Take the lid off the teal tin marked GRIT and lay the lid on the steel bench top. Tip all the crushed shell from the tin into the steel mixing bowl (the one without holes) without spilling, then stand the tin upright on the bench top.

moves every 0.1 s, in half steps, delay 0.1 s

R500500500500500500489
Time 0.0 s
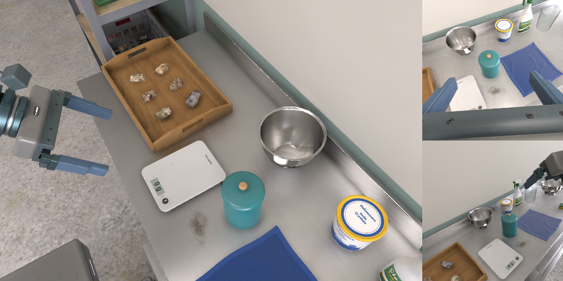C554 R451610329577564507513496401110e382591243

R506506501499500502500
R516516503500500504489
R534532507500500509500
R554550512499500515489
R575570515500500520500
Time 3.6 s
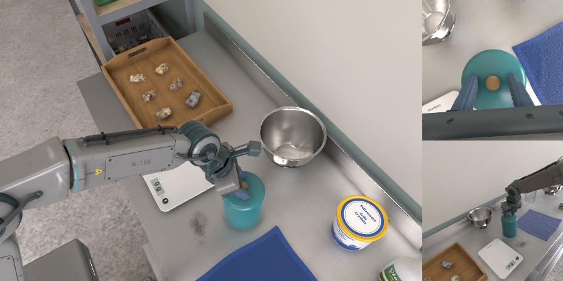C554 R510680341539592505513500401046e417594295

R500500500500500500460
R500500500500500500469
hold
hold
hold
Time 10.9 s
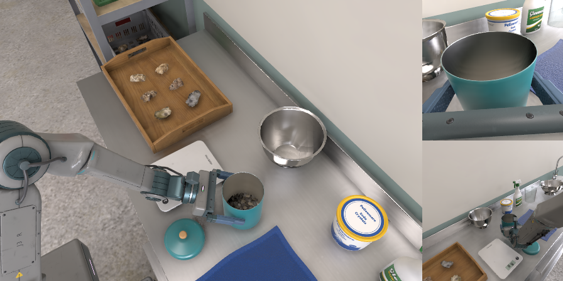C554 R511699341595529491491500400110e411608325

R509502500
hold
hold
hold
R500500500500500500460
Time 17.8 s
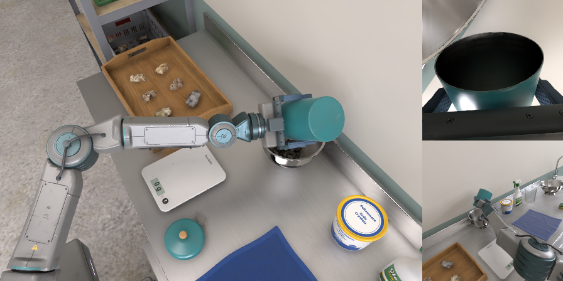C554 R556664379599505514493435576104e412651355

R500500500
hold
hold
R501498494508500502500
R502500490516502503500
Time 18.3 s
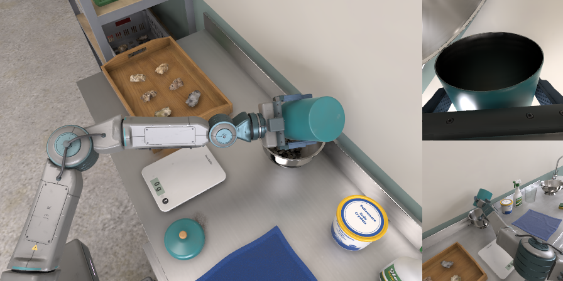C554 R556664379599505514493435575104e412651355

R508500479531502506500
R508504473544504510500
R511502463558504514500
R512502459564506515500
R512502459567508516500
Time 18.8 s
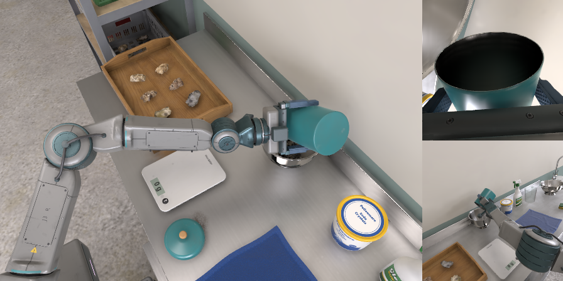C554 R558665374599508514500415552104e415642351

R512502459569508517500
R510500460569508517500
R511500459567510516500
R509502462567510516500
R507504461567510516500
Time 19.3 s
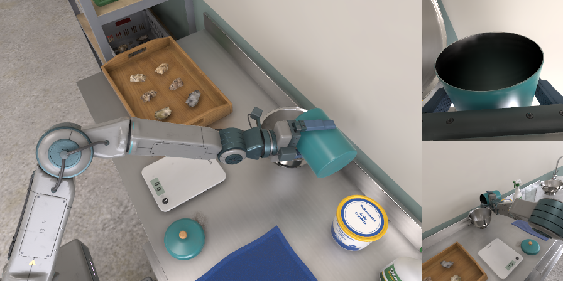C554 R561665363598515513516402493104e423625338

R505504456567512516500
R501506456566514515500e523462447
R483512461564516515500e508466455
R460514463561518511500
R428514464557522509500
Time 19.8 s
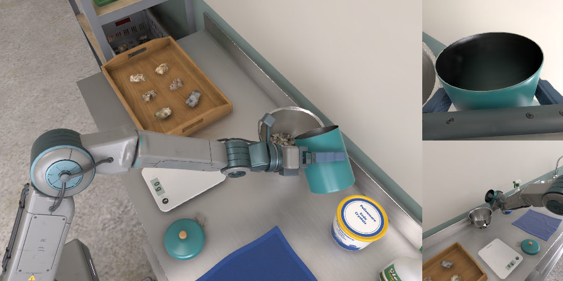C554 R561667353597521513524426437104e430614323

R403516467554526508500
R385524472550528506500
R380532474548528505500
R386548475546528506500
R394564477541528506500
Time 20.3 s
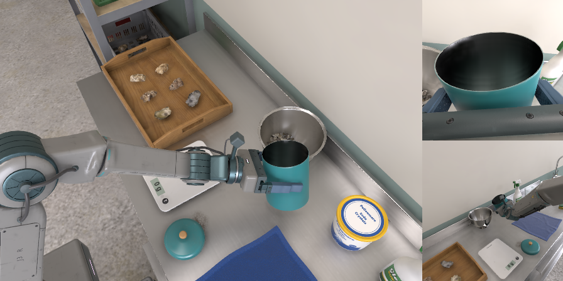C554 R536673345597523502510467406104e418603314

R411578482535524505500
R430582485531520504500e489516532
R452576489522514504500
R468564494514508502500
R484546497506504501500
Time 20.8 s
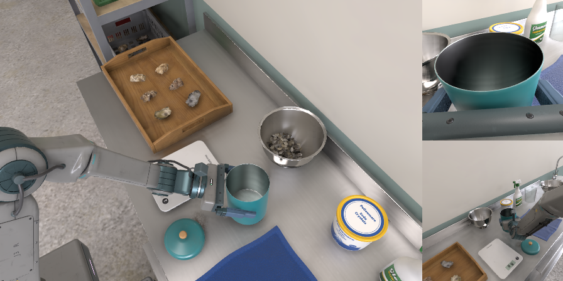C554 R515691341596528492493497400104e414604318

R495532497
R501522498
R501512498
R500504500
hold
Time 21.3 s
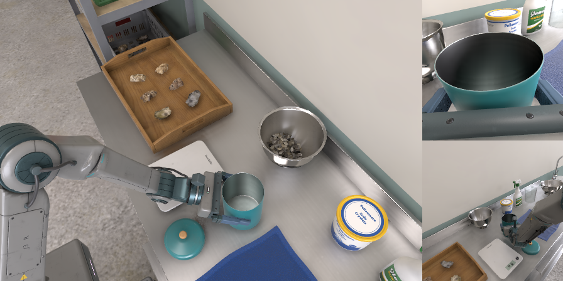C554 R514699340595529491491500400104e416608323

hold
R500500500
hold
hold
hold
R500500500500500500510
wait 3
R498500499
R491498500
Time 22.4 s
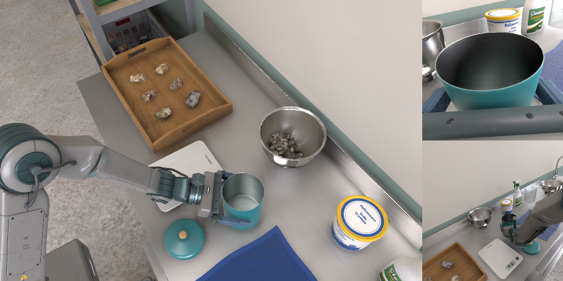C554 R514699340595529491491500400110e416608323

R481496502
R470490503
R456482504
R444470507
R435458507
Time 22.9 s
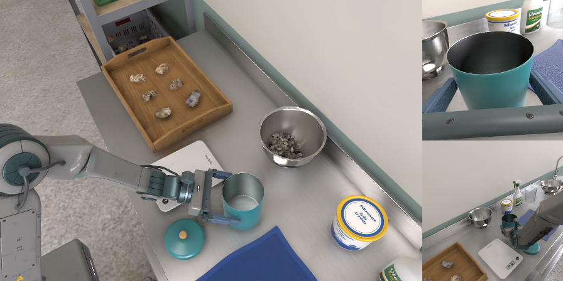C554 R506697341595529491491500400110e412606321

R435446507
R438440506
R445440505
R456450504
R472466502
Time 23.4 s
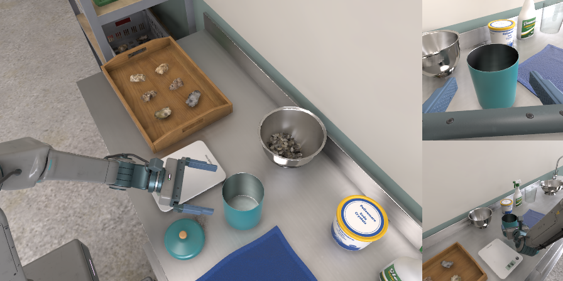C554 R490683342595529491491500400110e402596308

R484480501
R493490501
R497498501502500501500
hold
R502500501
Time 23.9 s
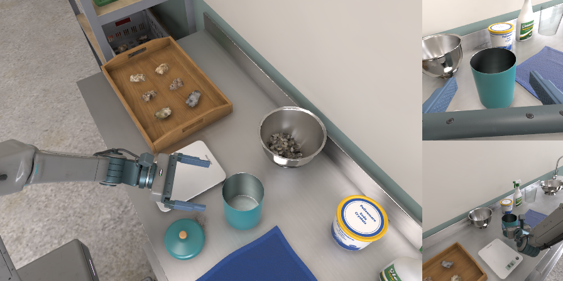C554 R487679343595529491491500400110e400594302

hold
hold
hold
hold
hold
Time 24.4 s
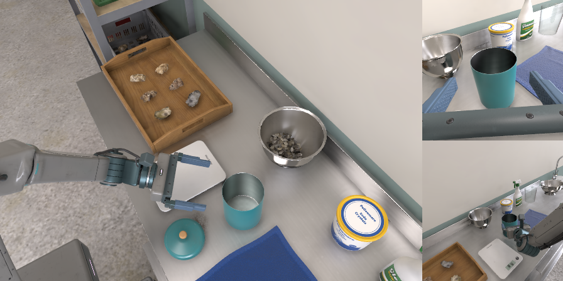C554 R487679343595529491491500400110e400594302

hold
hold
hold
hold
hold
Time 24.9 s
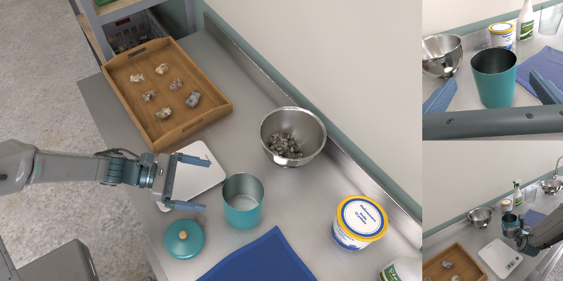C554 R487679343595529491491500400110e400594302

done
